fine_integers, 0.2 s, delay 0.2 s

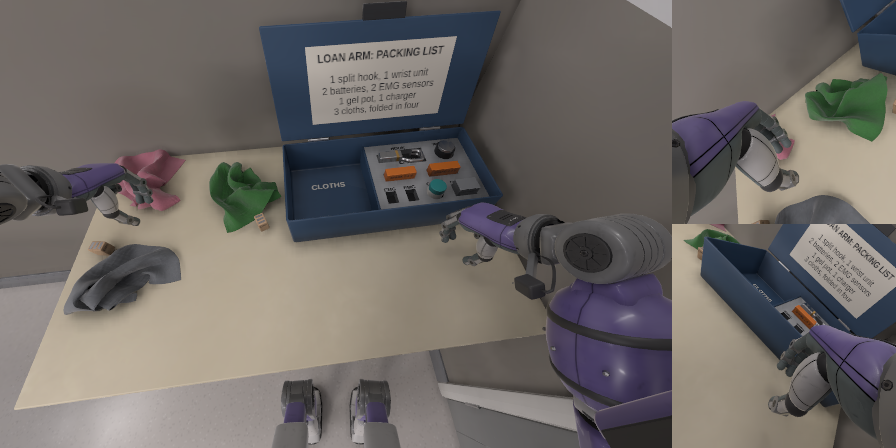R 359 -235 843, 1 0 -100, 90 43 1, 38, tips 15 20 125, 24 74 125, 6 73 126, -10 40 66. L 426 381 877, 0 0 -100, -100 -2 0, 34, tips 15 -22 125, 24 -71 125, 7 -71 125, -10 -40 66. Base. Head 0 60. Camera 157 0 1285, 50 0 -87, 0 -100 0
35899,-23544,84303,16777,26485,40,3793,1463,2027,12465,2408,7354,12493,627,7285,12571,-982,4035,6585,42578,38117,87721,-22445,21913,-29,3384,1485,-2238,12460,2357,-7126,12522,657,-7117,12515,-990,-4037,6583,0,0,0,-11,10488

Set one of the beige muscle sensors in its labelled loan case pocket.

35919,-23556,84298,16776,26483,30,3811,1477,1969,12465,2409,7360,12490,630,7278,12575,-988,4112,6513,40806,44961,85752,-22195,22182,-41,3386,1500,-2255,12423,2355,-7132,12520,654,-7124,12511,-988,-4026,6552,-1,3,0,-13,10487
